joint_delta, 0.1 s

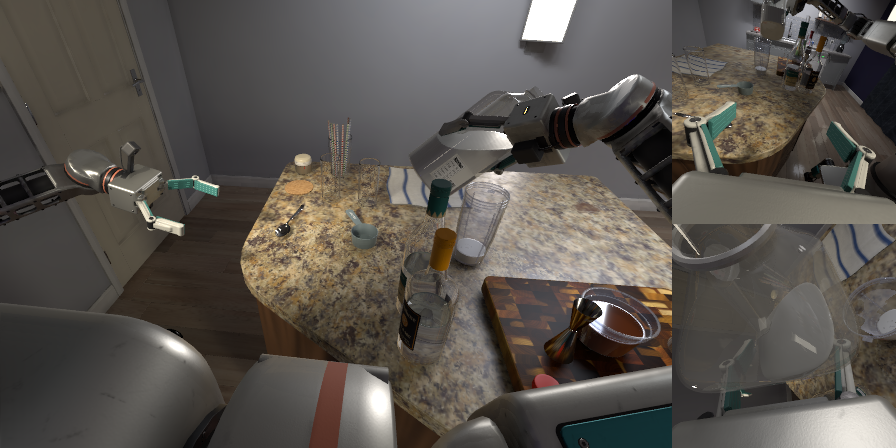R joints 100 75 -84 82 -70 66 -4, 665 -465 316, 64 60 -49, 7 -68 -73, 100. L joints 68 43 -68 86 -56 67 -92, 585 74 182, -5 -96 -26, -100 5 0, 143. Torso joints 328. Camera 7 -291 590, 80 10 -59, 12 -99 0

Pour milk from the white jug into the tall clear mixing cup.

R568530496515370589462490 L499502500503500499501500
